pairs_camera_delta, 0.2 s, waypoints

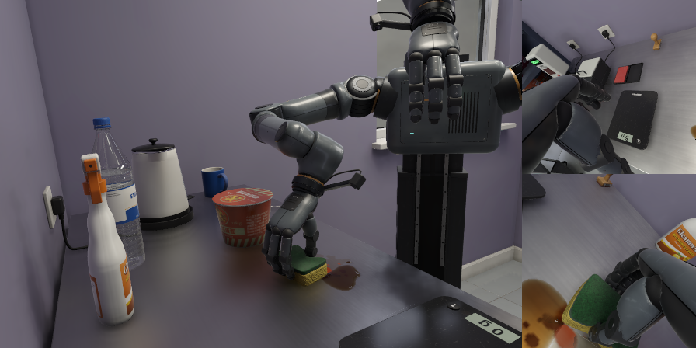R 67 172 671, 8 97 22, -75 20 -62, 44, tips 17 9 124, 26 71 125, 6 70 125, -14 66 122. L 248 -98 547, 7 97 21, 33 -22 92, 96, tips 17 13 122, 29 -106 123, 6 -107 125, -18 -107 121. Camera 339, -7 -97 -22

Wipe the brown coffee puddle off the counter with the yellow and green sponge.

R: position x=+16 y=+6 z=-22 rotation rx=-0.3 ry=+0.0 rz=+0.2 grip=-15 thumb thumb_x=+0 thumb_y=+8 thumb_z=+0 index index_x=+0 index_y=-2 index_z=+0 middle middle_x=+0 middle_y=-1 middle_z=+0 ring ring_x=+0 ring_y=-2 ring_z=-1 | L: position x=+0 y=+1 z=-1 rotation rx=+0.1 ry=+0.0 rz=+0.0
